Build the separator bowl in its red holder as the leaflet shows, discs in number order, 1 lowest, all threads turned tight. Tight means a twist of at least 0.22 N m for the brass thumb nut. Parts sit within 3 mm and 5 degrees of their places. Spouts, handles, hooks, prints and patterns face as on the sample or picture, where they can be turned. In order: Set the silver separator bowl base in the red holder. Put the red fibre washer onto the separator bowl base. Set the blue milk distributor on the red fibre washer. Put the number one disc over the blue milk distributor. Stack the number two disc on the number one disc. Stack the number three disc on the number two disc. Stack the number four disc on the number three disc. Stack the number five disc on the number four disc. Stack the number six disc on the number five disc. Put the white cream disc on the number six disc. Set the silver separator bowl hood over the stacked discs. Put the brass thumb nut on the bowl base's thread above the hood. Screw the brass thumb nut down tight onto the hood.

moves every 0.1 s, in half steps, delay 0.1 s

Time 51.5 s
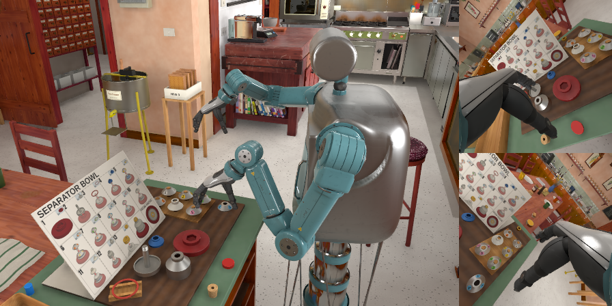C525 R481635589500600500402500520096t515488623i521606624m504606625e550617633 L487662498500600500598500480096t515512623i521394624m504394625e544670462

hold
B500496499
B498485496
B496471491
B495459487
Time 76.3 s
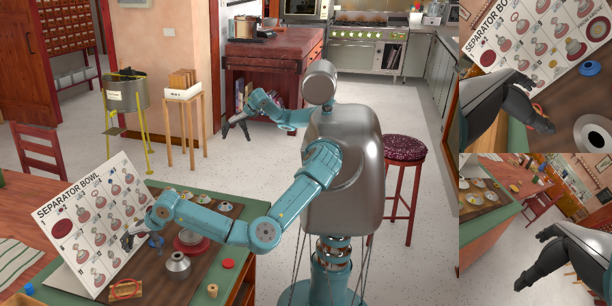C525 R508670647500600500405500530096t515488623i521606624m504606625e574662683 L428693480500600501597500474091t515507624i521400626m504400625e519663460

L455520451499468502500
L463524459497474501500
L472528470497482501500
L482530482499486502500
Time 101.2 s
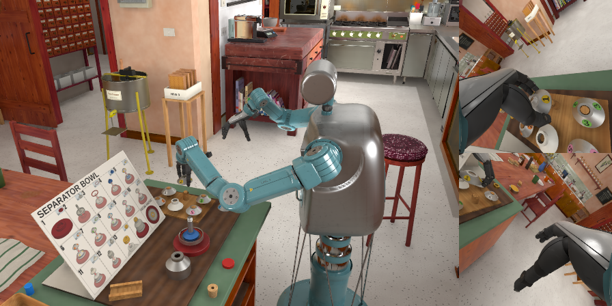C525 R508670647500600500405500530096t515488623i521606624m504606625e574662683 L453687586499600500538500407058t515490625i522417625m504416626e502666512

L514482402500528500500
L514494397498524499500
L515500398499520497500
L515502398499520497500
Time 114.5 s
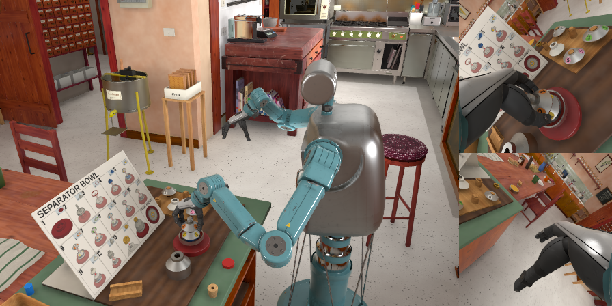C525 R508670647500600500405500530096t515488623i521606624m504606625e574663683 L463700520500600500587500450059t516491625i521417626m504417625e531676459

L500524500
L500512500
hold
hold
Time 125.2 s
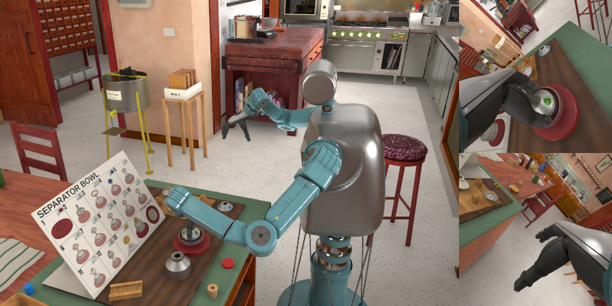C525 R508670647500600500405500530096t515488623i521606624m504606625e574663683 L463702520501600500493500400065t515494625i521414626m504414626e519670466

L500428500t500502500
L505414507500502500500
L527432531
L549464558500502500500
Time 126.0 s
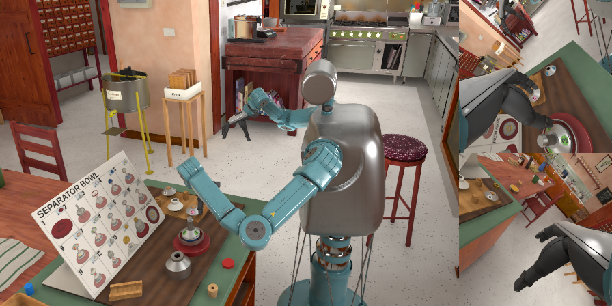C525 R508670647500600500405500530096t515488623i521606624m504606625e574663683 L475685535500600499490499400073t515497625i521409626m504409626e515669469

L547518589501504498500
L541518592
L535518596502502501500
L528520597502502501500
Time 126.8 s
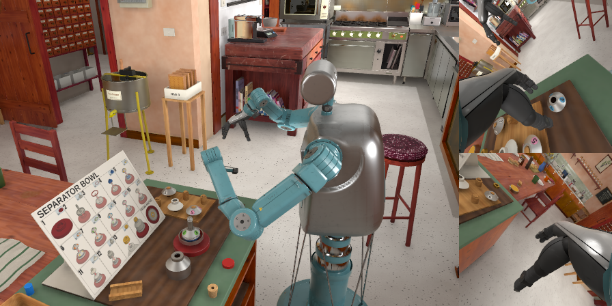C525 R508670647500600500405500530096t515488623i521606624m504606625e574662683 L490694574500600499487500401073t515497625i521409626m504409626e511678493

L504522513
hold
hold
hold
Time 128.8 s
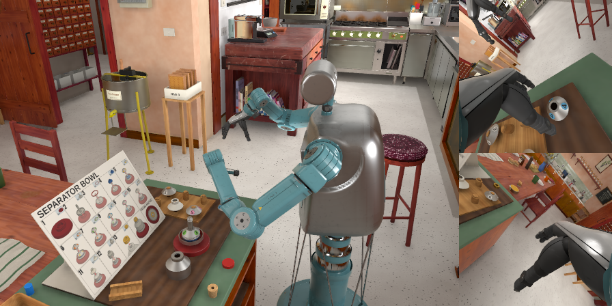C525 R508670647500600500405500530096t515488623i521606624m504606625e574663683 L491700579500600500486500401061t515505624i515402625m506456574e512680496

L500518500t500491489i500507491
L500518500t500496493i500504492
L500516500t500498495i500503495
L501516498t500496498i500503499
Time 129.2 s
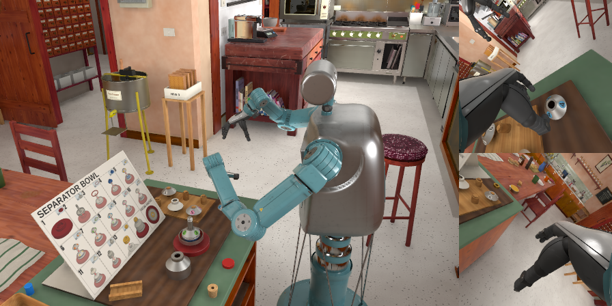C525 R508670647500600500405500530096t515488623i521606624m504606625e574663683 L491703579500600500486500401040t515491616i515416617m506456574e513681496

L501518498t500498497i500500499
L500518500t499499497i500500499
L499518502t500500498
L500516500
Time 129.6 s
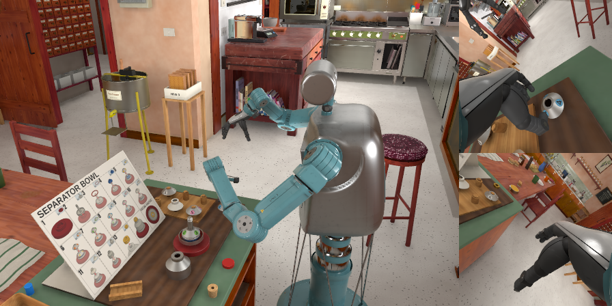C525 R508670647500600500405500530096t515488623i521606624m504606625e574663683 L491707578500600500486500401036t515489614i515418614m506456574e514683495

L500516500
L500516500
L500518500
L500518500
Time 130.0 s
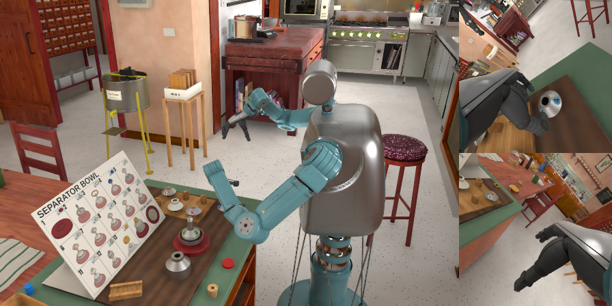C525 R508670647500600500405500530096t515488623i521606624m504606625e574663683 L491711578500600500486500401036t515488613i515418614m506456574e516684495

L500516500
L502516501
L502516501
L500516500
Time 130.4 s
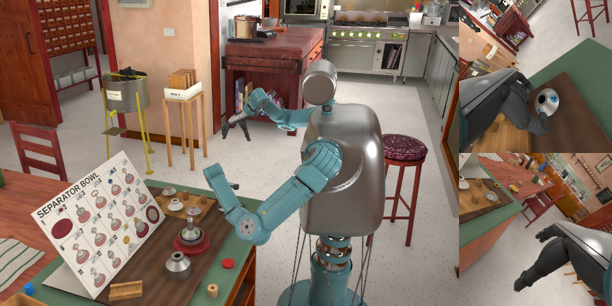C525 R508670647500600500405500530096t515488623i521606624m504606625e574663683 L491714578500600500486500401036t515488613i515418614m506456574e517685494

L500516500
L500514500
L500514500
L500514500
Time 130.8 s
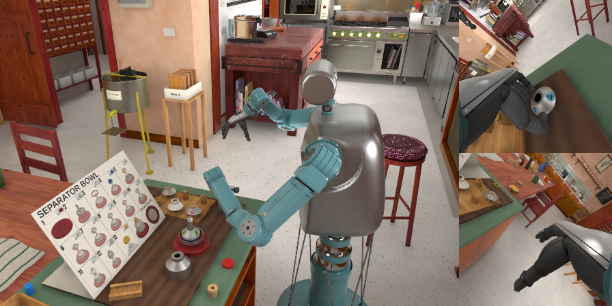C525 R508670647500600500405500530096t515488623i521606624m504606625e574663683 L491718578500600500486500401036t515488613i515418614m506456574e518686494

L500514500
hold
hold
Lt500499499i500501498
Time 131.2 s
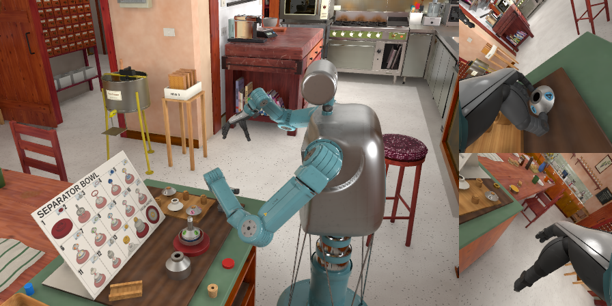C525 R508669647500600500405500530096t515488623i521606624m504606625e574662683 L491719579500600500486500401036t515489612i516418613m506456574e518686494

Lt500495494i500505494
L500512500
Lt500497497i500503498
Lt500495502i501508501m500500499
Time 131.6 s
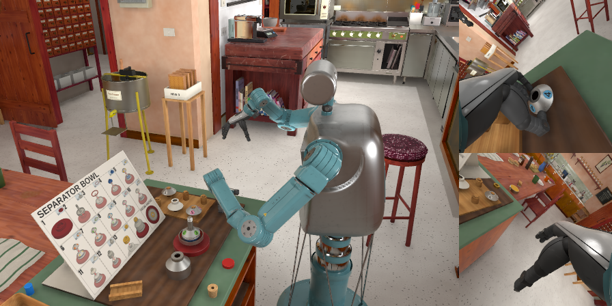C525 R508670647500600500405500530096t515488623i521606624m504606625e574663683 L491720578500600499486499401035t516487608i515418609m506456574e518686494

Lt500488501i502516499m500500497
Lt501480498i504522495
Lt501478497i504522494m500500497
Lt501478496i503522493m500500497
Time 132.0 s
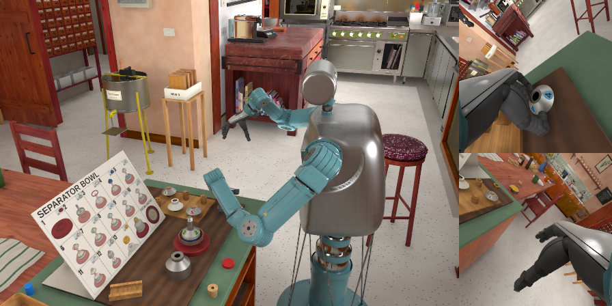C525 R508669647500600500405500530096t515488623i521606624m504606625e574662683 L491719579500600500486500401034t516487610i516419611m506456572e518686494

Lt501478495m500500497
Lm500500497
hold
L501504498m501500497
L501500498
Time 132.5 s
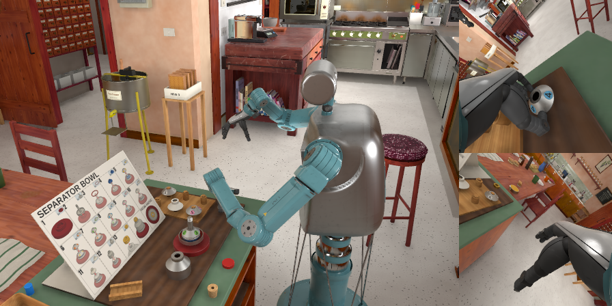C525 R508670647500600500405500530096t515488623i521606624m504606625e574663683 L491719579500600500486500401034t516487610i515419611m506456568e518686495

L501494498
L501486498m500500497
L500470500
L500456500
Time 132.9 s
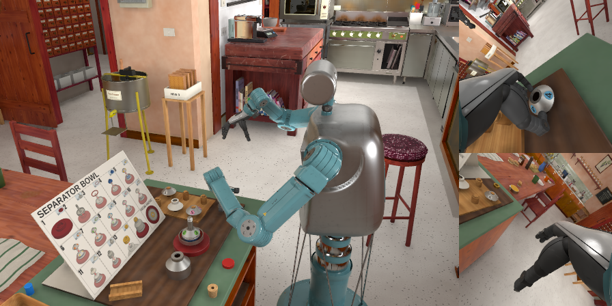C525 R508669647500600500405500530096t515488623i521606624m504606625e574663683 L492717578500600500486500401034t516487611i515420611m507456564e518686494

L498434499
L497414496500498500500e478476509
L492402489
L488402479500498500500
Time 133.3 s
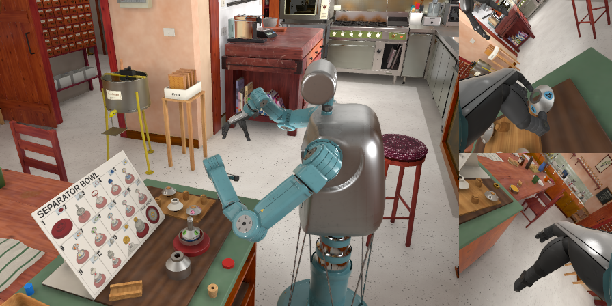C525 R508669647500600500405500530096t515488623i521606624m504606625e574662683 L491702578500600500487500401034t516487611i515420611m507456563e514682495

L480410463
L471422447501498498500
L462442429501496498500
L456466418
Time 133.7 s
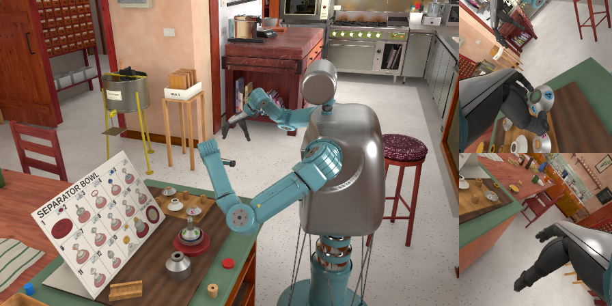C525 R508670647500600500405500530096t515488623i521606624m504606625e574662683 L486683569500600501489501401034t516487611i515420611m507456563e508674493

L453484411498498499500
L451496410
L449500410500498500500
L450500408
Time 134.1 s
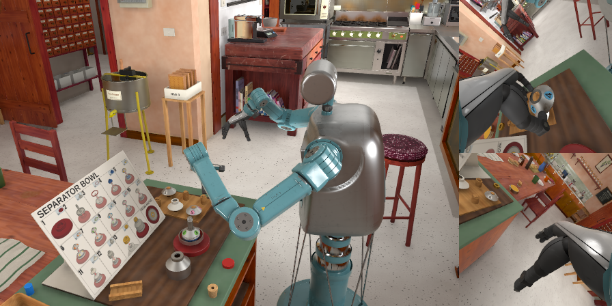C525 R508670647500600500405500530096t515488623i521606624m504606625e574662683 L476680549500600500490500400034t516487611i515420611m507456563e509669481

L450500408499498502500
L451502410497498501500
L455514417498498499500
L458528423500496500500t500478494m500499499
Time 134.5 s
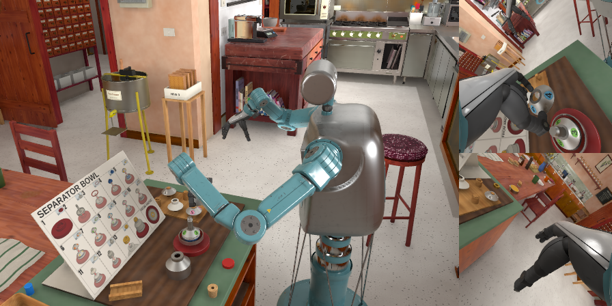C525 R508670647500600500405500530096t515488623i521606624m504606625e574662683 L466680530500600500492500400034t516487611i515420611m507456563e512665472

L471540445
L485542472
L496532491
hold
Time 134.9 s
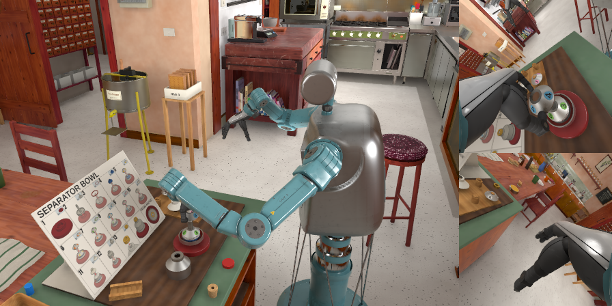C525 R508670647500600500405500530096t515488623i521606624m504606625e574662683 L461688520500600501493501400035t515487611i515420611m507455562e514665468

L500502500
hold
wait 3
L499508502
L497516501
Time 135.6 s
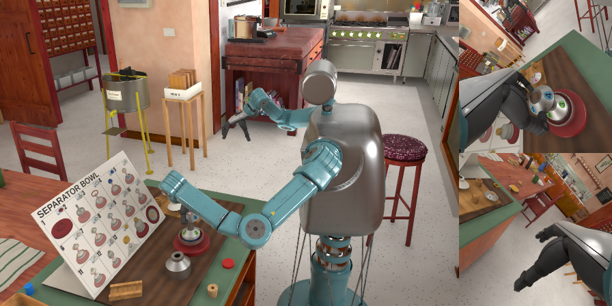C525 R508670647500600500405500530096t515488623i521606624m504606625e574662683 L461689520500600500493500400035t515487611i515420611m507455562e515666467

L498520499
L500518500
L502522501
L500530500
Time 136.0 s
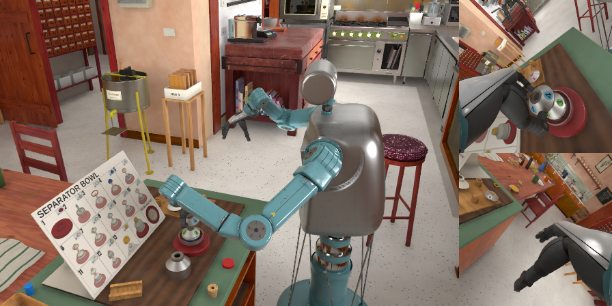C525 R508670647500600500405500530096t515488623i521606624m504606625e574662683 L460694520500600500493500400035t515487611i515420611m507455562e516668467

L500540500
L500544500
L500538500
L500526500
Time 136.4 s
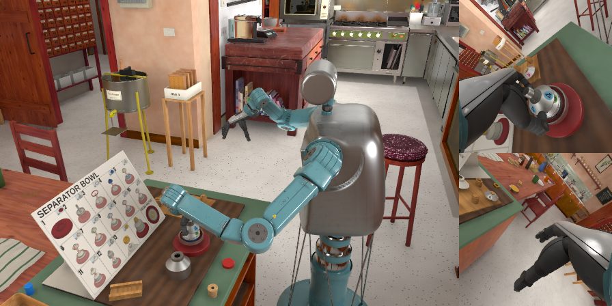C525 R508670647500600500405500530096t515488623i521606624m504606625e574662683 L460702520500600500493500400035t515487611i515420611m507455562e517670468

L500514500
L500504500
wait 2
Lt500488498i502511497
Lt501500500i500501500
L500500500500498500500t500501502i500499502
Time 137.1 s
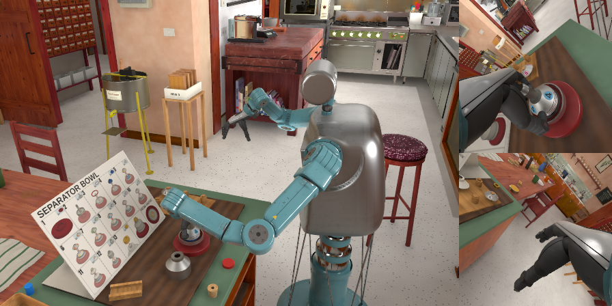C525 R508670647500600500405500530096t515488623i521606624m504606625e574662683 L460705520500600500493500400035t515487611i515420611m507455562e518671468

Li500498503
Lt499503504i500497504
L500500500500498500500t500502503i500498503
Li500499502
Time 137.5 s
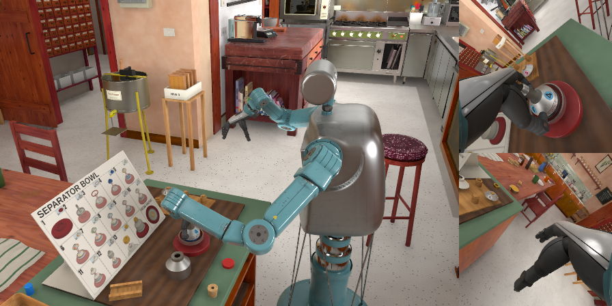C525 R508670647500600500405500530096t515488623i521606624m504606625e574662683 L460704520500600500494500400037t515489613i515417614m507455562e518671468

hold
L500496500500498500500
L500492500
L500474500m500500501
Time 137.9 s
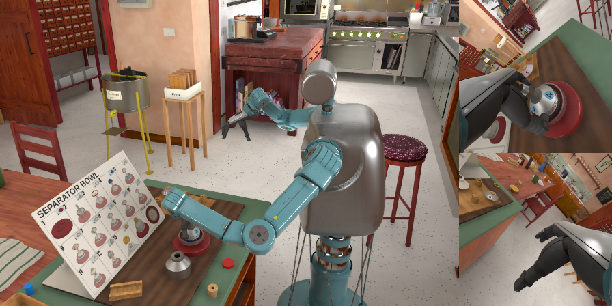C525 R508670647500600500405500530096t515488623i521606624m504606625e574662683 L460704520500600500495500400039t516490615i515416616m507455562e518671467

L500452500m500501506
L500428500500498500500m500501508
L500416504498496499500m500501508
L502434528500490500500m500500506
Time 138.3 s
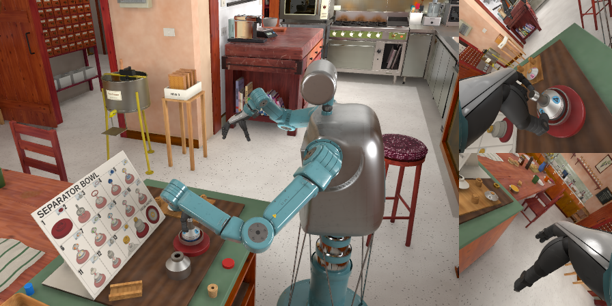C525 R508670647500600500405500530096t515488623i521606624m504606625e574662683 L460694520500600500496500400038t516490615i515416616m507456567e516668467

L503464551500482500500m500500504
L504490563500474500500
L503502564500468500500
L504512567500464500500m500500501
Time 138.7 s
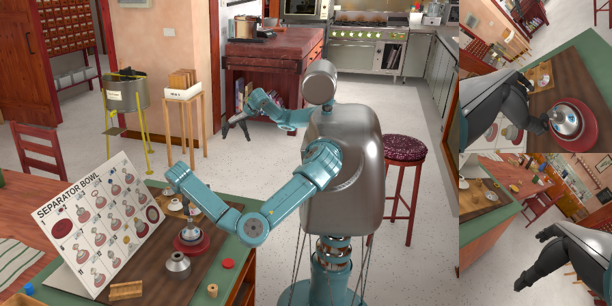C525 R508670647500600500405500530096t515488623i521606624m504606625e574662683 L461685531500600500512500401038t516490615i515416616m507456573e513668471

L503516573502464501500
L503518575502466501500
L504520576500466500500
L505520570500464500500
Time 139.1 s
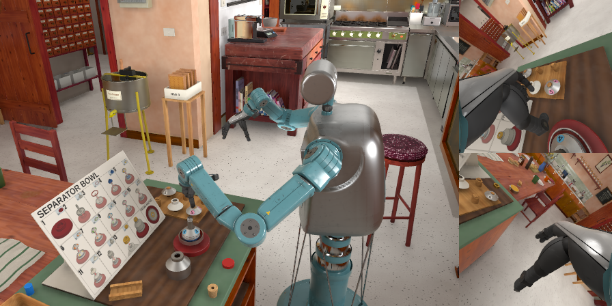C525 R508670647500600500405500530096t515488623i521606624m504606625e574662683 L461688544500600500535500406038t516490615i515416616m507456574e513671476

L504518563502464501500
L503522555502468501500
L503526548500472500500
L503530535500478500500
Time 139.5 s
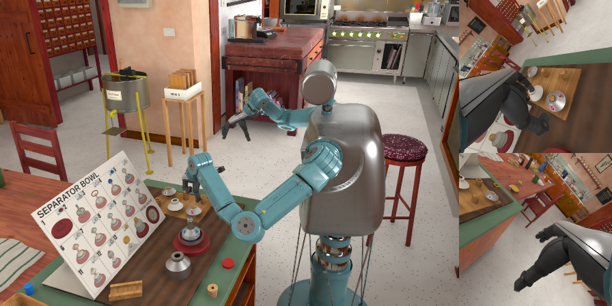C525 R508669647500600500405500530096t515488623i521606624m504606625e574662683 L462692558500600500557500418038t516490615i515416616m507456574e512676485

L500532522500484500500
L499520511
L501508503
hold
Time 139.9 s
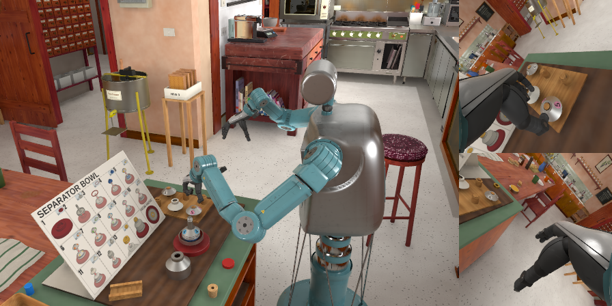C525 R508670647500600500405500530096t515488623i521606624m504606625e574662683 L462698564500600500567500426038t516490615i515416616m507456574e513679490

hold
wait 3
Lt500501501i500498502m500500501
Lt500505505i501493506m499499512
Lt502512508i503486509m498491532
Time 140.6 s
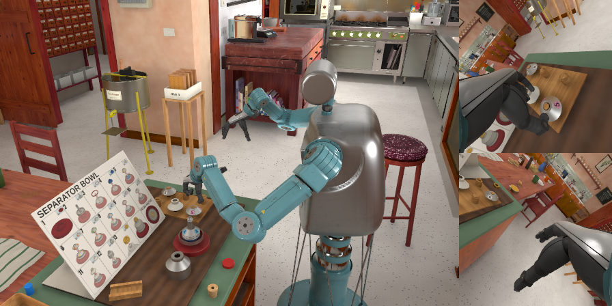C525 R508670647500600500405500530096t515488623i521606624m504606625e574662683 L462698564500600500567500426040t516490616i515415617m507456575e513679489

Lt501518507i505483507m498462547
Lt500516504i505487503m498440539
Lt500510501i504493500m499446520
Lt499505499m500472503
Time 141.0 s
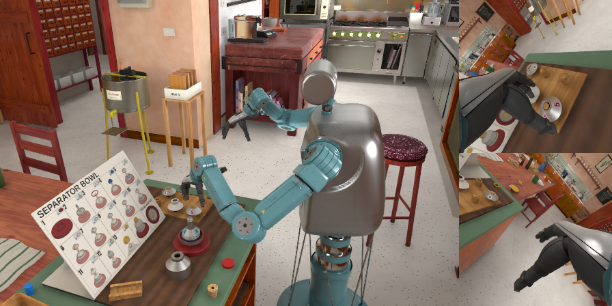C525 R508670647500600500405500530096t515488623i521606624m504606625e574662683 L462698564500600500567500426089t516509624i520396625m504414625e513679489

Lm500489499
hold
L500504500t499494501i500505501m500505500
L500514500t499490502i500511501m500512500
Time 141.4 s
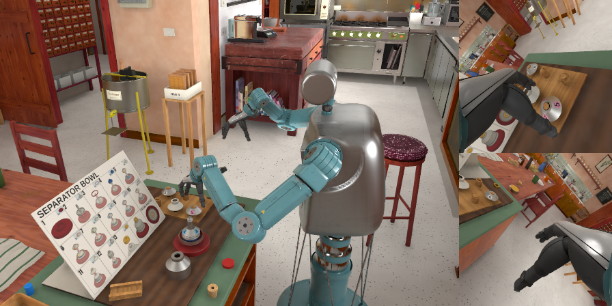C525 R508670647500600500405500530096t515488623i521606624m504606625e574662683 L462698564500600500567500425096t516512623i521396625m504395625e513679489

L500522500t500491501i500510500
L500524500t500493501m500505500
L500522500t500496500i500499499m500504500
L500522500t500496500i500501500
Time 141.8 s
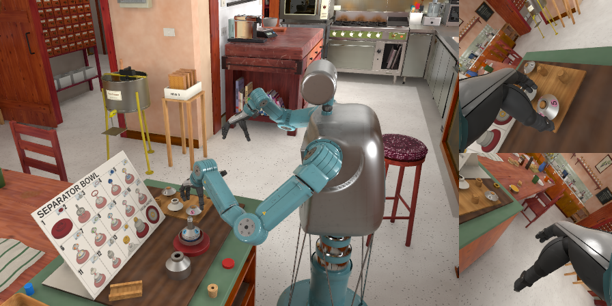C525 R508670647500600500405500530096t515488623i521606624m504606625e574662683 L462703564500600500567500425079t515502625i521408626m504406625e514680489

L500522500t500499500i500499500m501500500
L500522500t500491501i500508500m500502500
L500524500t500499500i500501500m500501500
L500524500t500492500i500504500m500504499
